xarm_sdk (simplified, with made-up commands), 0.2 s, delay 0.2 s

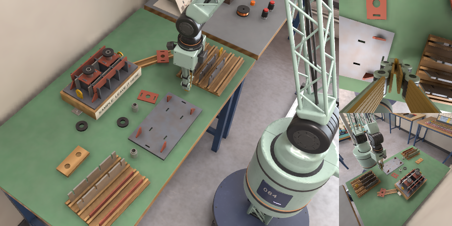R -1 -501 908, -6 -1 -100, -99 -14 6, 4. Base. Camera 878 -60 2001, -52 -31 -80, -54 84 3
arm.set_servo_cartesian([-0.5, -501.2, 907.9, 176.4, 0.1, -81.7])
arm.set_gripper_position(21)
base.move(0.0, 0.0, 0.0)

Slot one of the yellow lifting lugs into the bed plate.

arm.set_servo_cartesian([32.3, -490.8, 881.6, 177.7, 0.2, -89.9])
arm.set_gripper_position(0)
base.move(0.1, -0.1, 0.0)
